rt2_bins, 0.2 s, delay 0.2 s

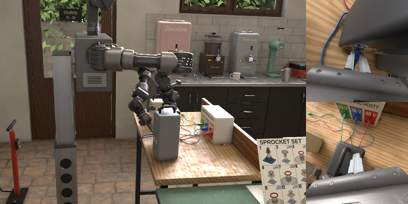R 502 -74 225, 46 22 -86, 46 -89 1, 0. L 403 -27 58, 50 -43 -75, -8 -89 45, 15. Base. Camera -59 -1756 757, 24 93 -27, 97 -24 4

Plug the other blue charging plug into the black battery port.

0 128 128 128 128 128 128 255 128 128 128 128 127 129 186 128 128 128
